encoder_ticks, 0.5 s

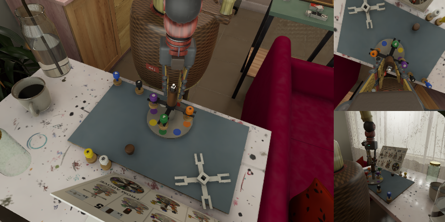R joints -27 -1 40 120 0 21 -1, 353 162 172, 1 0 -100, 47 -89 0, 30. Torso joints 266. Camera 783 330 680, -55 -23 -80, -45 89 5
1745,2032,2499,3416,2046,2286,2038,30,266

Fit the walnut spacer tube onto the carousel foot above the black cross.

1745,2033,2500,3415,2047,2287,2037,44,266
